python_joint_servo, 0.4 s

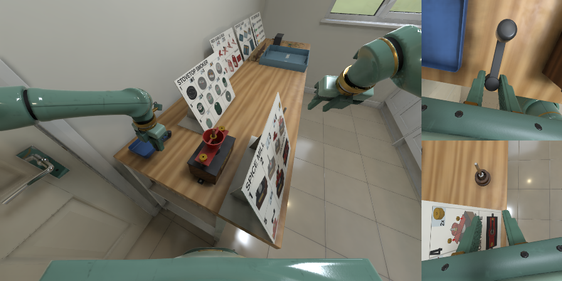R joints 89 66 -72 112 -146 106 23, 519 -362 1125, 46 -12 -88, -24 -97 1, 36. L joints 99 41 -111 99 114 -84 54, 482 210 962, 1 -2 -100, -46 -89 1, 22. Torso joints 374. Base. Head 0 49. Camera 131 0 1407, 65 0 -76, 0 -100 0
right.servo_j([1.547, 1.156, -1.249, 1.949, -2.545, 1.847, 0.408])
right.gripper.move(0.036)
left.servo_j([1.735, 0.716, -1.935, 1.722, 1.998, -1.459, 0.938])
left.gripper.move(0.022)
torso.move(0.374)
base.move(0.000, 0.000, 0.000)
head.move(-0.005, 0.862)

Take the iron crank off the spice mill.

right.servo_j([1.542, 1.156, -1.250, 1.948, -2.546, 1.843, 0.410])
left.servo_j([1.595, 0.676, -1.978, 1.593, 1.905, -1.356, 0.840])
left.gripper.move(0.000)
torso.move(0.375)
head.move(-0.003, 0.860)
